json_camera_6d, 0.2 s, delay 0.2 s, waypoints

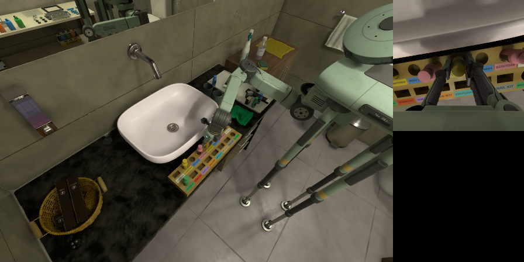R 55 62 975, -20 47 86, 77 -46 43, 28. Base. Camera 864, 7 -62 -78
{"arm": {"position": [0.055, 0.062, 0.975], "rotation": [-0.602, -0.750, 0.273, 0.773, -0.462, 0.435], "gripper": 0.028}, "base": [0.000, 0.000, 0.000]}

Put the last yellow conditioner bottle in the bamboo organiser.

{"arm": {"position": [0.055, 0.062, 0.975], "rotation": [-0.597, -0.754, 0.274, 0.777, -0.458, 0.432], "gripper": 0.044}, "base": [0.000, 0.000, 0.000]}
